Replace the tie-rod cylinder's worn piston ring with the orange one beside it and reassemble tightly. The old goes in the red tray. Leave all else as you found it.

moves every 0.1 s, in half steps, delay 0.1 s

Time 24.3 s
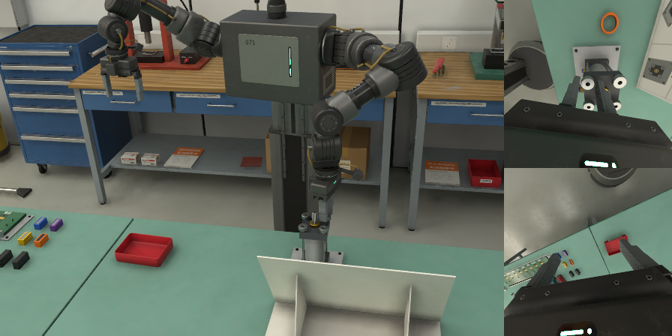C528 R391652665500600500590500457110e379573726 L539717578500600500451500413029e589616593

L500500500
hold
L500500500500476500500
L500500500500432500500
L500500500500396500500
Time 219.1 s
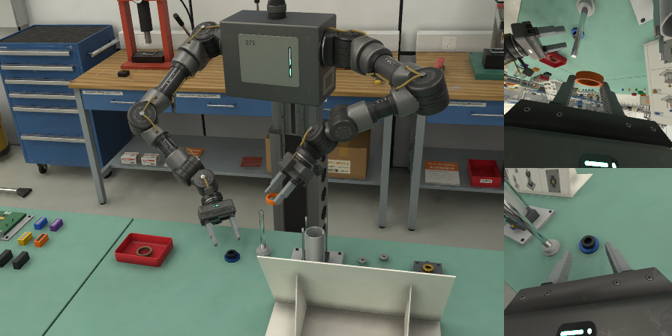C528 R467748598531550419407500464062e399678681 L499705589432568472538500408047e606635597

L471542519500502500500
L486532508
L496518502
L499510503
hold
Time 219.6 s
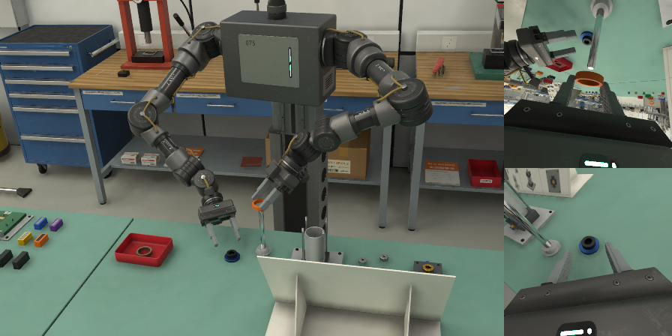C528 R467748597531550419407500464062e399678681 L491713593432568473537500407047e596641594

hold
hold
L502500499
hold
hold
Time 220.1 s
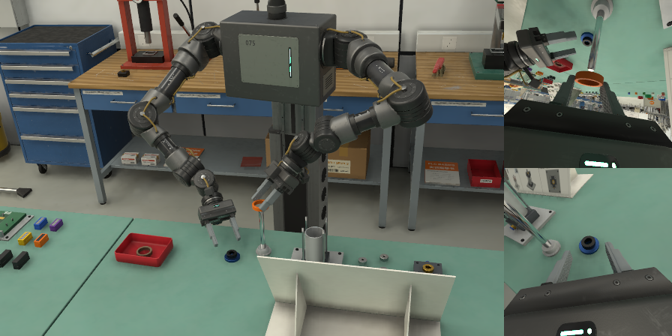C528 R467748597531550419407500464062e399678681 L491714594432568473537500407047e596642594

hold
L500502500
L502506499
L503518501
L503532501
L500558500
L500578500
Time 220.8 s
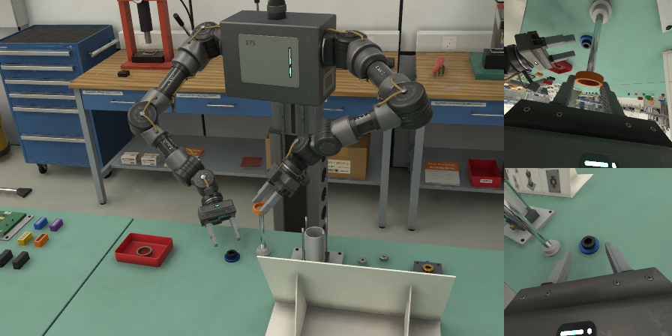C528 R467748597531550419407500464062e399678681 L492717594432568473537500407047e597644595

L500592500e489560511
L500592500e486560513
L500590500
L501582502
L503568501
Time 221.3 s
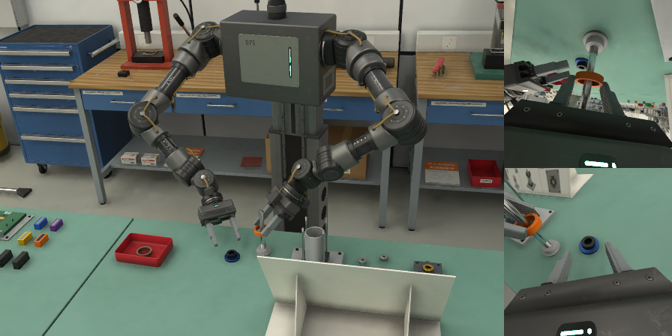C528 R467748597531550419407500464062e399678681 L491737593432568474537500407047e594658597

L501550502
L501536502
L501530502
L500522500
L500518500
